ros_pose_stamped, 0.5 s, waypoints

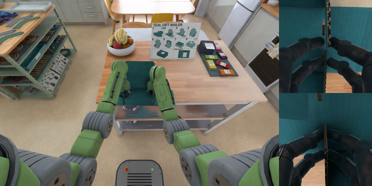R 612 -100 21, 22 0 -98, 9 100 2, 0, tips 18 -7 146, 18 7 146, -18 6 146, -18 -7 145. L 568 109 46, 0 0 -100, 2 100 0, 5, tips 18 12 145, 18 -10 144, -18 -9 144, -18 10 144. Base. Head 0 55. Camera 102 1 729, 57 0 -82, 0 -100 0
right_pose: {position: {x: 0.6119, y: -0.0997, z: 0.0213}, orientation: {x: 0.044, y: 0.993, z: 0.006, w: 0.111}}
right_gripper: {position: 0.0000}
right_thumb: {thumb_x: 0.0182, thumb_y: -0.0070, thumb_z: 0.1463}
right_index: {index_x: 0.0184, index_y: 0.0067, index_z: 0.1457}
right_middle: {middle_x: -0.0184, middle_y: 0.0061, middle_z: 0.1456}
right_ring: {ring_x: -0.0184, ring_y: -0.0073, ring_z: 0.1450}
left_pose: {position: {x: 0.5681, y: 0.1086, z: 0.0462}, orientation: {x: -0.008, y: -1.000, z: -0.001, w: 0.001}}
left_gripper: {position: 0.0053}
left_thumb: {thumb_x: 0.0184, thumb_y: 0.0116, thumb_z: 0.1448}
left_index: {index_x: 0.0184, index_y: -0.0097, index_z: 0.1440}
left_middle: {middle_x: -0.0184, middle_y: -0.0092, middle_z: 0.1440}
left_ring: {ring_x: -0.0184, ring_y: 0.0099, ring_z: 0.1440}
base: {forward: 0.0000, left: 0.0000, turn_left: 0.000}
head: {pan: -0.001, tilt: 0.959}

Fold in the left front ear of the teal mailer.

right_pose: {position: {x: 0.6101, y: -0.1006, z: 0.0089}, orientation: {x: 0.045, y: 0.993, z: 0.005, w: 0.105}}
right_thumb: {thumb_x: 0.0183, thumb_y: 0.0032, thumb_z: 0.1417}
right_index: {index_x: 0.0184, index_y: -0.0079, index_z: 0.1387}
right_middle: {middle_x: -0.0184, middle_y: -0.0081, middle_z: 0.1393}
right_ring: {ring_x: -0.0184, ring_y: 0.0061, ring_z: 0.1396}
left_pose: {position: {x: 0.5701, y: 0.1077, z: 0.0465}, orientation: {x: -0.009, y: -1.000, z: -0.001, w: 0.001}}
left_gripper: {position: 0.0000}
left_thumb: {thumb_x: 0.0184, thumb_y: -0.0006, thumb_z: 0.1398}
left_index: {index_x: 0.0184, index_y: 0.0066, index_z: 0.1364}
left_middle: {middle_x: -0.0184, middle_y: 0.0082, middle_z: 0.1363}
left_ring: {ring_x: -0.0184, ring_y: -0.0085, ring_z: 0.1358}
base: {forward: -0.0001, left: 0.0000, turn_left: 0.000}
head: {pan: 0.002, tilt: 0.958}
